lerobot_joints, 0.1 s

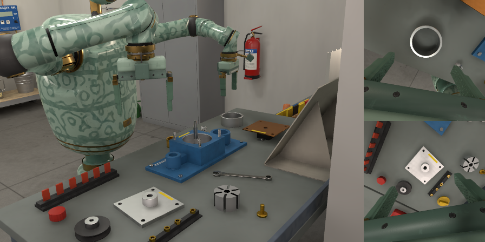R joints 116 70 -93 111 -124 127 -121, 421 -361 254, 0 0 -100, 88 47 0, 110. L joints 110 58 -107 107 125 -99 71, 464 300 147, 0 0 -100, -13 -99 0, 110. Torso joints 330. Base. Camera 822 -1115 491, -36 88 -31, 93 36 -4
{"right_j1.pos": 115.9, "right_j2.pos": 70.3, "right_j3.pos": -93.0, "right_j4.pos": 110.9, "right_j5.pos": -123.9, "right_j6.pos": 126.7, "right_j7.pos": -121.1, "right_grip.pos": 100, "left_j1.pos": 110.2, "left_j2.pos": 58.1, "left_j3.pos": -107.3, "left_j4.pos": 107.3, "left_j5.pos": 125.1, "left_j6.pos": -99.0, "left_j7.pos": 71.0, "left_grip.pos": 100, "t1.pos": 329.8, "forward.pos": 0.0, "left.pos": 0.0, "turn_left.pos": 0.0}

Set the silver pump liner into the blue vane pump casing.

{"right_j1.pos": 115.9, "right_j2.pos": 70.3, "right_j3.pos": -93.0, "right_j4.pos": 110.9, "right_j5.pos": -123.9, "right_j6.pos": 126.7, "right_j7.pos": -121.1, "right_grip.pos": 100, "left_j1.pos": 103.0, "left_j2.pos": 56.3, "left_j3.pos": -107.0, "left_j4.pos": 104.1, "left_j5.pos": 118.0, "left_j6.pos": -92.9, "left_j7.pos": 65.9, "left_grip.pos": 100, "t1.pos": 329.8, "forward.pos": 0.3, "left.pos": 0.0, "turn_left.pos": 0.0}
